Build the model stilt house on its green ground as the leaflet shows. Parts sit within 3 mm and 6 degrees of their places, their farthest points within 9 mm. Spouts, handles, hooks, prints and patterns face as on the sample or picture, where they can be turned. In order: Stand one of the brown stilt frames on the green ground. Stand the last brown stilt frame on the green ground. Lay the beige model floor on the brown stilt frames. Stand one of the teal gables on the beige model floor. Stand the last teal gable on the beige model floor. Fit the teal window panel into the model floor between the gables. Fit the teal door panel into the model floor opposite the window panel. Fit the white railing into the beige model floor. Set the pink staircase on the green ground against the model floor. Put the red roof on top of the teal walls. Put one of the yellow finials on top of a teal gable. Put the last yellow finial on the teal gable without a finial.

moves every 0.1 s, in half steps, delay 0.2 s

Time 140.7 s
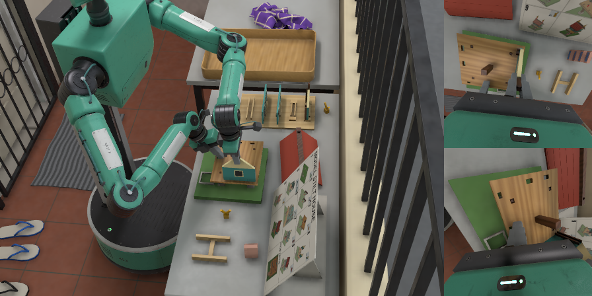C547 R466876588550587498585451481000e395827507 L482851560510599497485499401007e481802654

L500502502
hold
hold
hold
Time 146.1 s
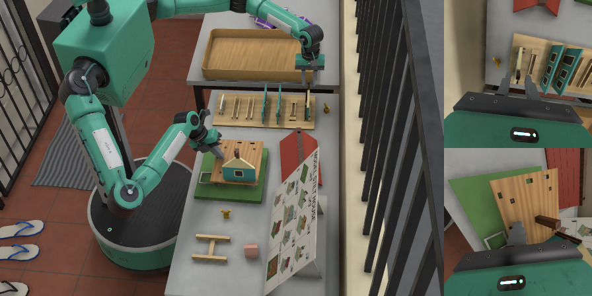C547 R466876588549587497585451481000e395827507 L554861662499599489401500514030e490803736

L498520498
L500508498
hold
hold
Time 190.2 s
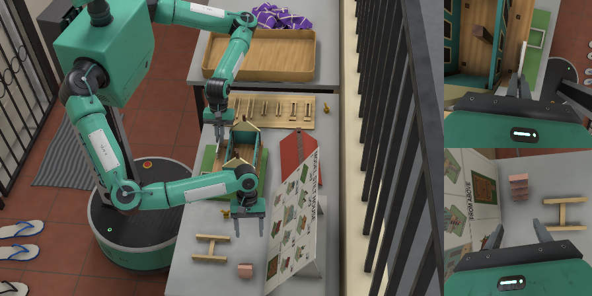C547 R489878502499593463400499501066e397826508 L465871603496595469401501515005e491817710

L498516504
L498514504
L498512504
hold
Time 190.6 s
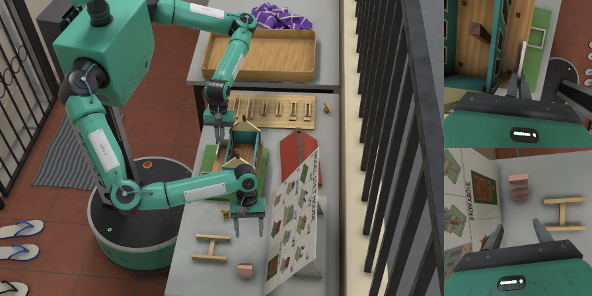C547 R489878502499593463400499501066e397826508 L464872602496595469401501515005e490818710

hold
L500506504500500500515
L500502504
L498498502
hold
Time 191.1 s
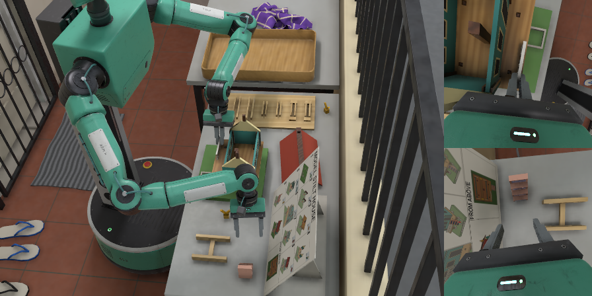C547 R489879502499593463400499501066e397826508 L465873603496595469401501515020e490818710

hold
hold
hold
hold
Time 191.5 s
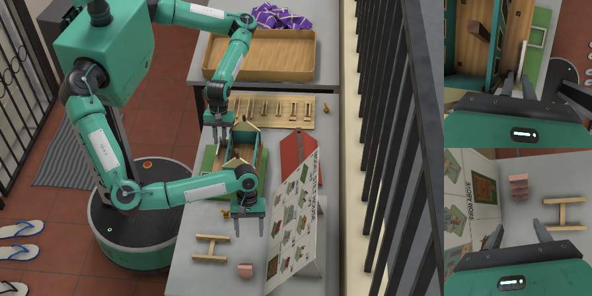C547 R489878502499593463400499501066e397826508 L465873603496595469401501515020e490818710

R494488483500502500500 L500474500
R489478463500504500500 L500446500502500500500
R485472443502508500500 L502422498
R484476433502508500500 L507412495502498500500
R484490437500506500500 L525404487502496500500e518440484
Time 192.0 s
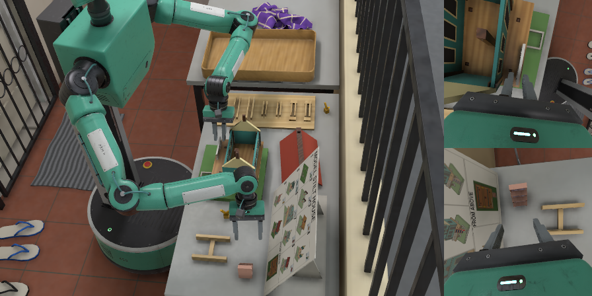C547 R487875494497593464400499504066e395823506 L465863602496595470401501515020e492813709

R488508451 L544410479504496500504e515442472
R493518475500502500500 L569436467506496499500e510456467
R497520494 L588468459504496500505
R500514502 L598496458504496500500
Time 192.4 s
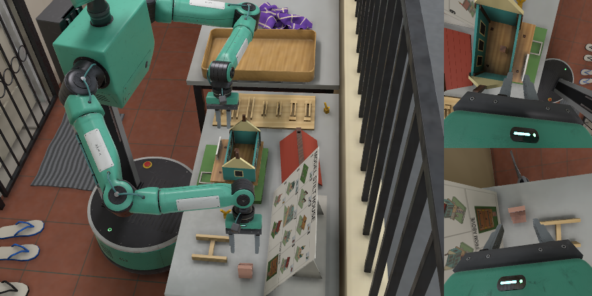C547 R485876483496593464400499507066e393822504 L474845597497596472401501512024e495802703

L600514462504496500504
L604522473504494500500
L607522485504494498504
L609522499506496497500
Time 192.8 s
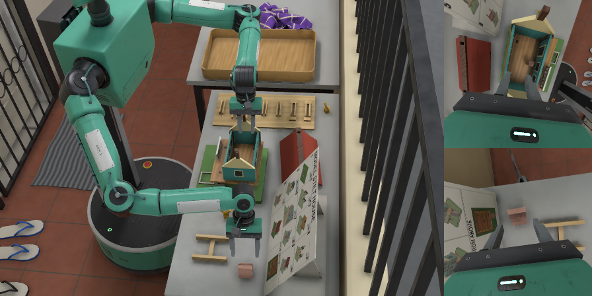C547 R485878483496593464400499507066e393823504 L496847588497597476400499509033e495800695

L608522511506496497504
L608524523504496498500
L604530530504496498500
L597542533504494498500
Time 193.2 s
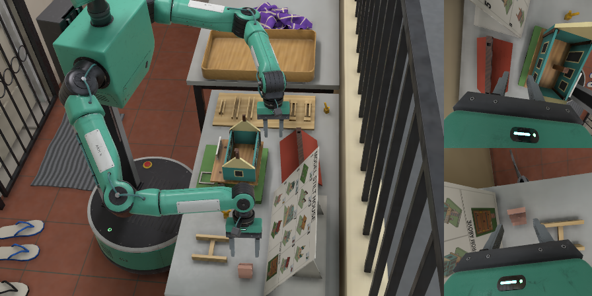C547 R485878483496593464400499507066e393823504 L520851589499598480400500506041e494799690

L582554528504496498500
L555562522
L530564514502498498500
L511552507
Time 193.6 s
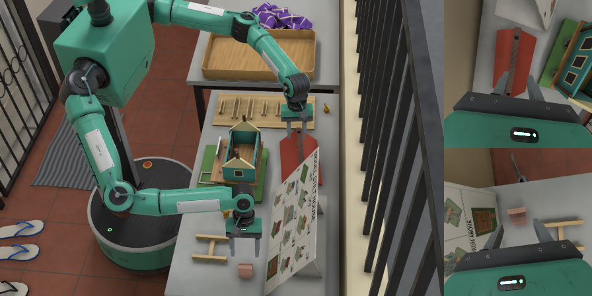C547 R485878483496593464400499507066e393823504 L538862594499598482400500504041e493803686

L502534504
L498516504
hold
hold
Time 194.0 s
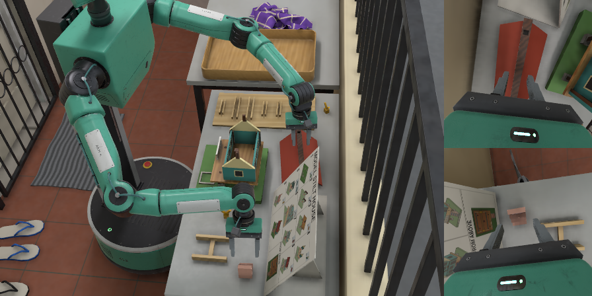C547 R485878483496593464400499507066e393823504 L540871594500598483400501503041e492806684

L498498502
hold
hold
R498496504
R499496506
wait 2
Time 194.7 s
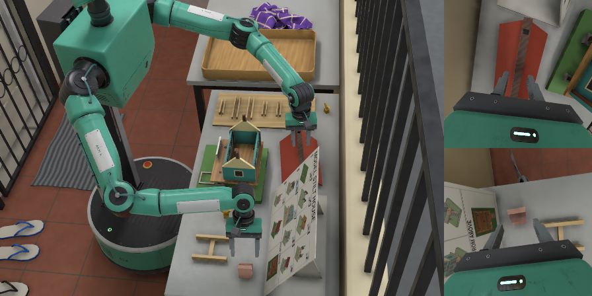C547 R485878483496593464400499507066e393823504 L540871594500598483400501503041e492807684

hold
R499518494498500500500
R498540484
R498554480
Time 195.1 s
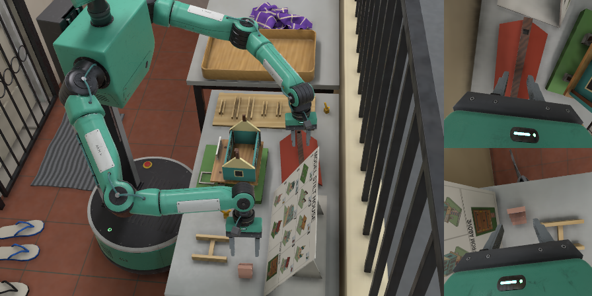C547 R485880483496593464400499507066e393823505 L540871594500598482400501503041e492807684

R498554480
R496540484
R497526490
hold
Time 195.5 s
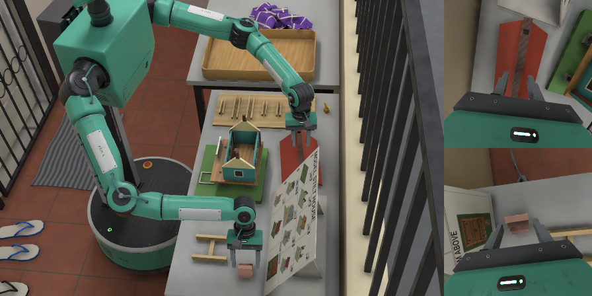C547 R485891478496593464400498508066e394826507 L540871594500598483400501503041e492807684

R498500502
hold
R498496502500500498460
R498496502500500498460
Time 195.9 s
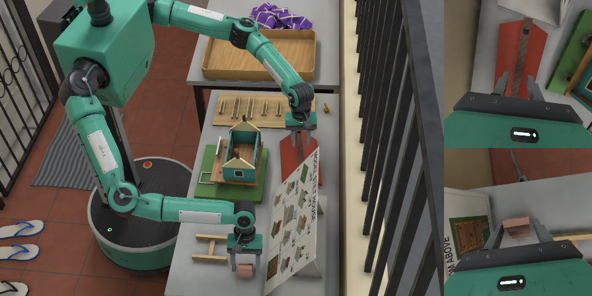C547 R484893478496593464400498507066e394827507 L540871594500598482400501503041e492807684

R498498502500500500460 L498498502
R498498502498500500490
R498498502498500500490
R498498502500500500490
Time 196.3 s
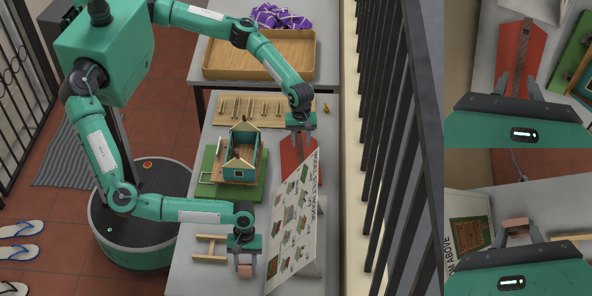C547 R484893478496593463400499507043e394827507 L540871594500598483400501503041e492807684

hold
hold
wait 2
R498482502
R496466502
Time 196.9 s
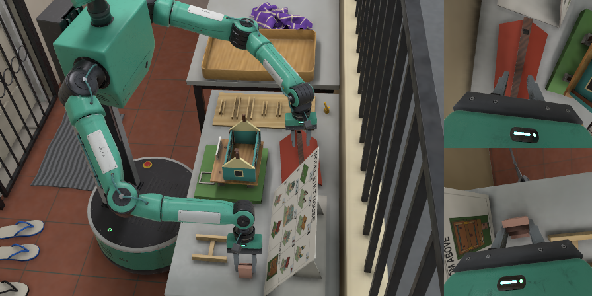C547 R484893478497593463400499507043e394827507 L540871594500598483400501503041e492807684

R487448508500498500500
R474442517500492500500
R451446530500482500500
R430456541500474500500
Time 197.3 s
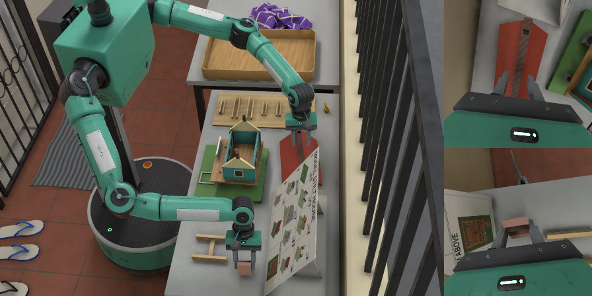C547 R483885479497593463400499506043e389824503 L540871594500598483400501503041e492807684

R419472546500468500500
R415486551500464502500
R418492552500462502500
R420494556500462502500
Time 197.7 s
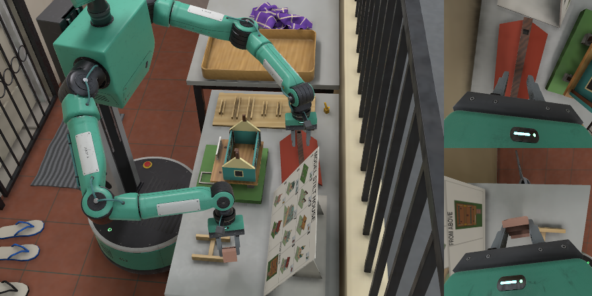C547 R468878487505593463401499485043e370820496 L540871594500598483400501503041e492807684

R425494562502464502500
R427496565502464502500
R432496571500462500500
R439494578500462500500
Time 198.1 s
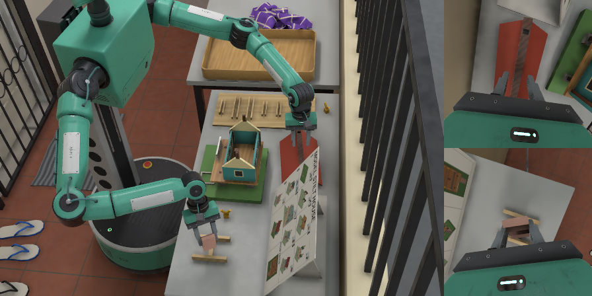C547 R451877500514593466409499458043e352813492 L540871594500598483400501503041e492807684

R448494587500462502500
R459496592500464502500
R473496596500464500500
R488496598500464500500e521516504
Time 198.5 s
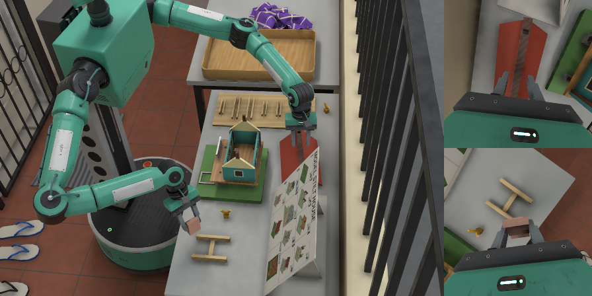C547 R439876517523593471425498434043e344808491 L540871594500598483400501503041e492807684

R502494600500462502500
R516494601502462502500
R526496598502464500500
R532494595500464500500
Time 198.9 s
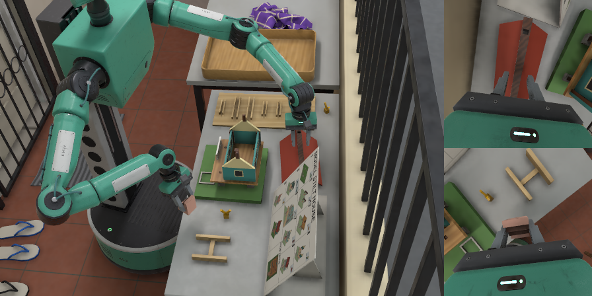C547 R438875538529593479446498416043e351814493 L540871594500598483400501503041e491807684

R534494597500464500500
R534498597500464500500
R534504595500470500500e581544533
R531510591500478500500e579542537
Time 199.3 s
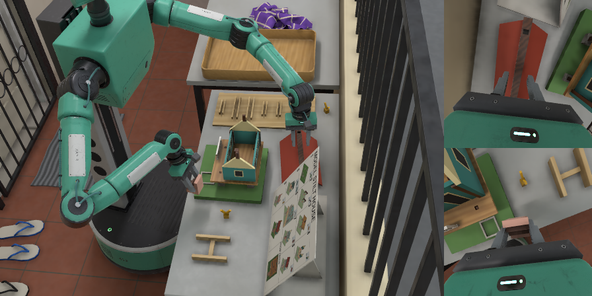C547 R445874559533594488471498404043e366826498 L540871594500598483400501503041e491807684

R525522570502488500500
R513532543500494500500
R504532520
R501524506
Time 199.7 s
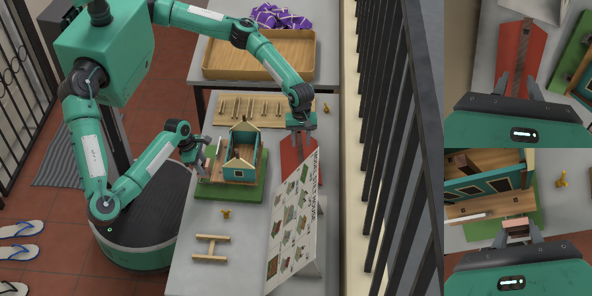C547 R452878576534594493485499401043e378834505 L540871594500598482400501503041e491807684

R498512502
hold
hold
R500500500
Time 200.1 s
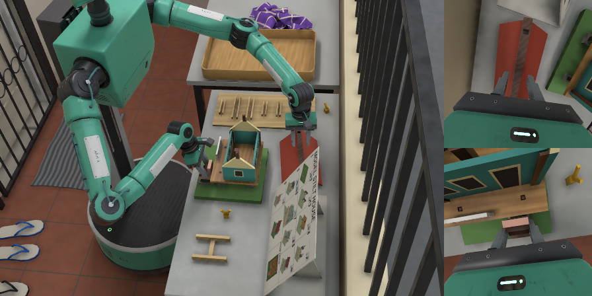C547 R452883577535594493486498401043e378836506 L540871594500598482400501503041e491807684

R502502498502500498500
R502504498
R502506500
R500508502
R498508502
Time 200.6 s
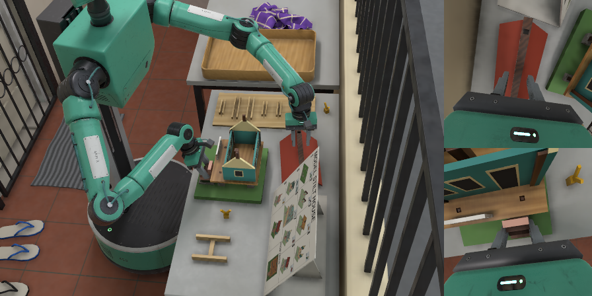C547 R453884576535593494486499401043e377836506 L540871594500598483400501503041e491807684

R498510502
R500512502
R500512502
R498510502
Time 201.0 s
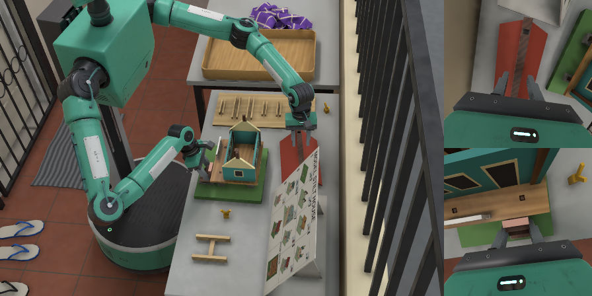C547 R453887577535593494486499401043e377837506 L540871594500598482400501503041e491807684

R498506502
hold
hold
R498504502498502500515
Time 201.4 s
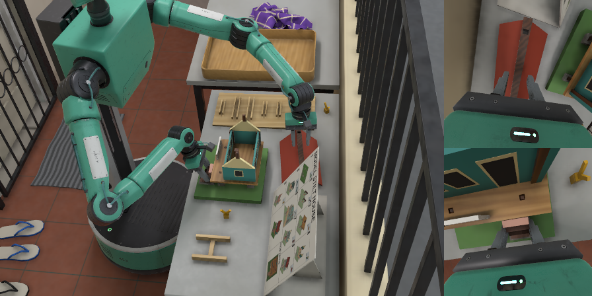C547 R453888577536593494486499401043e376837506 L540871594500598482400501503041e491807684

R498500502
R498500502500500500500
hold
hold
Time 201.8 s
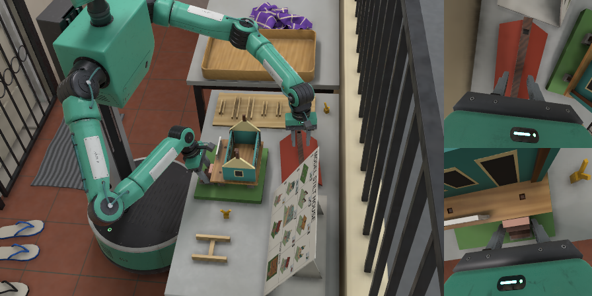C547 R453888577535593494485499401058e376837506 L540871594500598482400501503041e491807684

hold
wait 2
R498474502 L498518498
R498450500 L498536496498500502500
R499430492 L496536497
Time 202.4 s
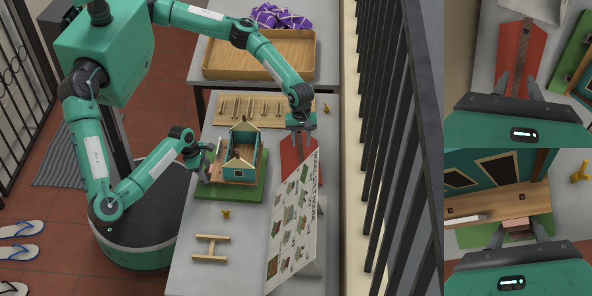C547 R453887577535593494485499401058e377837506 L540871594500598482400501503041e491807683

R502424480 L498524496498500500460
R506438447500498502500e484446466 L498512500
R508460414500496502480e456434455 L498502502
R512476396500494500500
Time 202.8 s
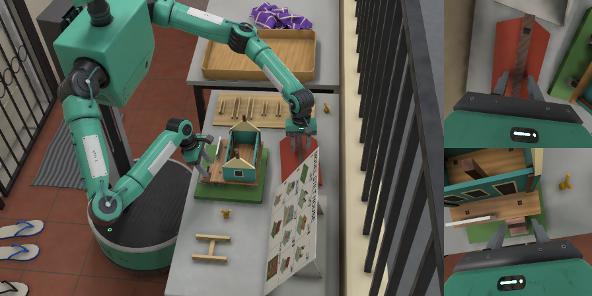C547 R453873573535593494485499401058e376829501 L540879593499598482400500503024e490810681

R513486394500494500500
R513490392500496502500
R511492392498496502500
R512496396498496500500
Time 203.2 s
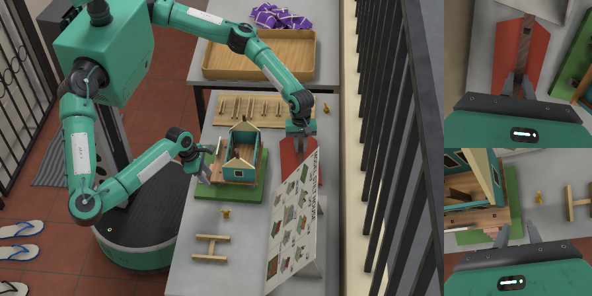C547 R456868550534594496489500401038e363816493 L540878593499598481400500503018e490810681

R510504402500496500500 L498500502
R509518422500496500500 L498486502
R506530447 L498468502
R501532474 L498442502
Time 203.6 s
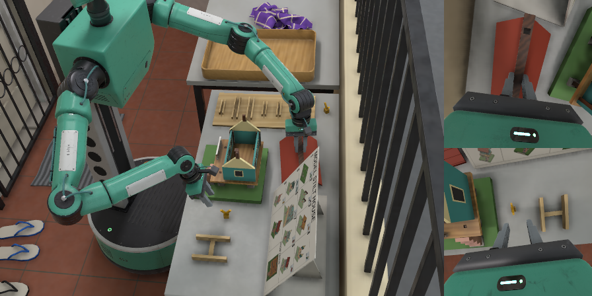C547 R458869527533594497492499400038e354809491 L540878593499598481400500503018e490810682

R499526494 L497424504500502500500
R498514504 L496406502
L493396505500502500500
L489388505500504500500
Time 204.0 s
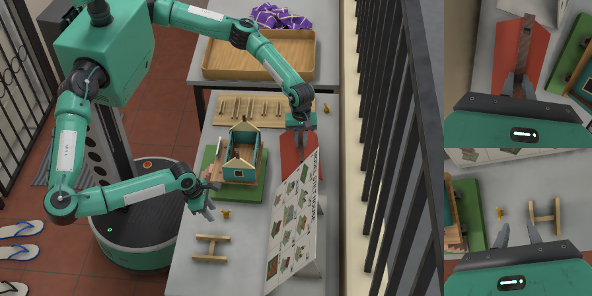C547 R458876522533594497493499400038e353811491 L539866593499598482400500504018e492803684

R498498502 L485388506500504500500
L477388509500504500500
L469392512500504500500
L456400515500504500500
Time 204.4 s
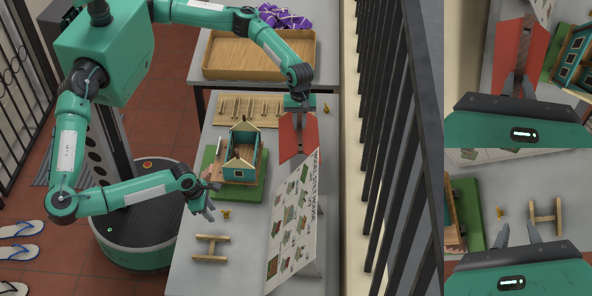C547 R458876522533594497493499400038e353811491 L537842594499598482400500506018e495791688

L438412520
L420430522500504502500
L405446518500504502500
L400454502500504500500
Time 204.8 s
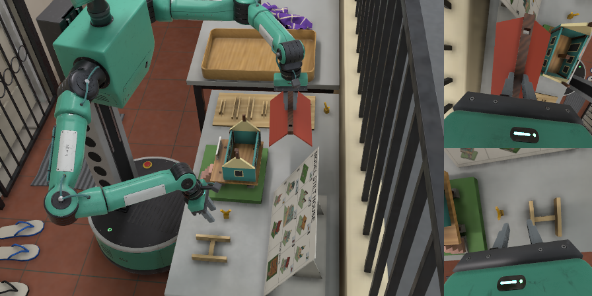C547 R458876522533594497493499400038e353811491 L526822597499598482400501508018e496783696

L400454486500504500500
L405458465500504502500
L411464448500504502500
L418492441498504500500
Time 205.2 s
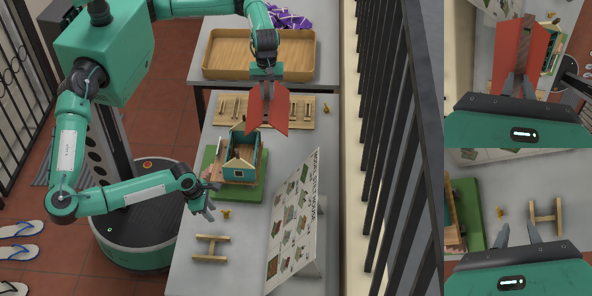C547 R458876522533594497493499400038e353811491 L505812597499598482401501511018e496779695

L429528444498504500500
L449564462
L469584480500502500500
L485582494
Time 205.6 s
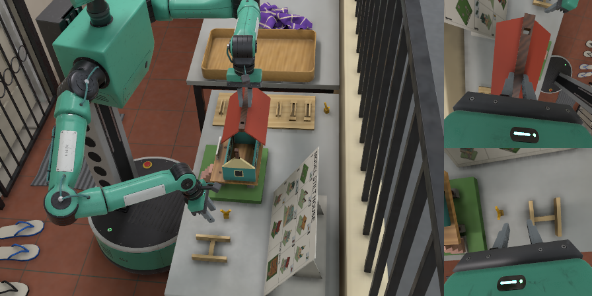C547 R458876522533594497493499400038e353811491 L488814584498598482401500514018e495781685

L494566501
L498544502
L496528502
L498512502
